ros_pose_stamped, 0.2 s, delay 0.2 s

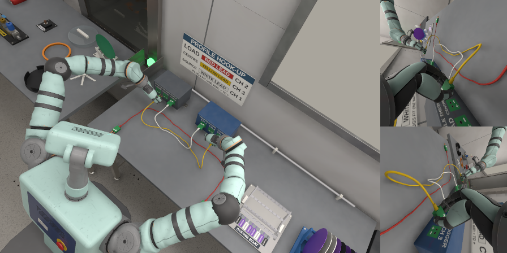R 668 -187 872, 42 5 -91, -13 99 0, 21, tips 13 23 104, 17 56 105, 3 55 105. L 670 164 872, 44 -4 -90, 13 99 1, 21, tips 13 -24 104, 18 -57 105, 4 -57 105. Base. Camera 93 -355 1900, 47 24 -85, 62 -77 12
right_pose: {position: {x: 0.6683, y: -0.1872, z: 0.8721}, orientation: {x: -0.062, y: 0.974, z: 0.013, w: 0.218}}
right_gripper: {position: 0.0205}
right_thumb: {thumb_x: 0.0132, thumb_y: 0.0226, thumb_z: 0.1039}
right_index: {index_x: 0.0173, index_y: 0.0562, index_z: 0.1047}
right_middle: {middle_x: 0.0033, middle_y: 0.0552, middle_z: 0.1052}
left_pose: {position: {x: 0.6698, y: 0.1635, z: 0.8718}, orientation: {x: 0.063, y: 0.971, z: -0.008, w: 0.229}}
left_gripper: {position: 0.0207}
left_thumb: {thumb_x: 0.0132, thumb_y: -0.0236, thumb_z: 0.1037}
left_index: {index_x: 0.0175, index_y: -0.0572, index_z: 0.1049}
left_middle: {middle_x: 0.0041, middle_y: -0.0566, middle_z: 0.1050}
base: {forward: 0.0000, left: 0.0000, turn_left: 0.000}

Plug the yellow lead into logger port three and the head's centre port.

right_pose: {position: {x: 0.6867, y: -0.1863, z: 0.8463}, orientation: {x: -0.019, y: 0.988, z: 0.002, w: 0.153}}
right_gripper: {position: 0.0054}
right_thumb: {thumb_x: 0.0132, thumb_y: 0.0330, thumb_z: 0.1018}
right_index: {index_x: 0.0177, index_y: 0.0511, index_z: 0.1040}
right_middle: {middle_x: 0.0035, middle_y: 0.0503, middle_z: 0.1033}
left_pose: {position: {x: 0.6880, y: 0.1643, z: 0.8455}, orientation: {x: 0.017, y: 0.986, z: 0.004, w: 0.164}}
left_gripper: {position: 0.0053}
left_thumb: {thumb_x: 0.0133, thumb_y: -0.0326, thumb_z: 0.1017}
left_index: {index_x: 0.0174, index_y: -0.0520, index_z: 0.1036}
left_middle: {middle_x: 0.0036, middle_y: -0.0521, middle_z: 0.1034}
base: {forward: 0.0002, left: 0.0000, turn_left: 0.000}
